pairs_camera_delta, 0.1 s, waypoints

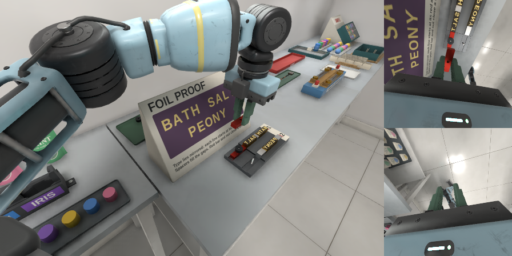R 437 206 157, -1 76 65, 63 51 -58, 26. L 129 -27 461, -1 76 65, 66 49 -57, 16. Base. Head 21 40. Camera 1243, 0 -76 -65

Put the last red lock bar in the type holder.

R: position x=+0 y=+0 z=+0 rotation rx=+0.4 ry=-0.2 rz=+0.2 | L: position x=+50 y=+80 z=+29 rotation rx=+0.0 ry=+0.1 rz=+0.1 grip=-16 | base forward=+0 left=+0 turn_left=+0.0 | head pan=-0.6 tilt=+0.0
